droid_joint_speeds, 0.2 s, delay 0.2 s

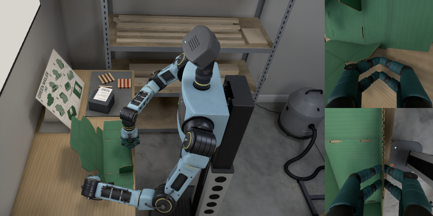R joints 29 32 -64 112 40 -95 -122, 345 -90 48, 0 0 -100, -99 -12 0, 0, tips 19 0 127, 19 12 128, -19 13 128, -19 1 127. L joints 19 21 -20 77 58 -77 -73, 495 140 26, 8 -56 -82, -11 81 -57, 0, tips 18 7 127, 19 -4 127, -19 -4 127, -19 6 127. Torso joints 787. Base. Camera 270 917 1324, -6 -71 -70, -100 2 6

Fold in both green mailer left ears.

[0.00, 0.00, 0.00, -0.01, 0.00, 0.00, 0.00, 1.00, 0.000, 0.000, 0.000, 0.000, 0.000, 0.000, 0.000, 0.000, 0.000, 0.000, 0.000, 0.000, -0.18, -0.07, -0.14, 0.30, -0.20, 0.07, 0.27, 1.00, 0.001, -0.018, -0.009, 0.000, 0.030, -0.012, 0.000, 0.029, -0.016, 0.000, -0.030, -0.016, 0.000, 0.000, 0.000, 0.00]
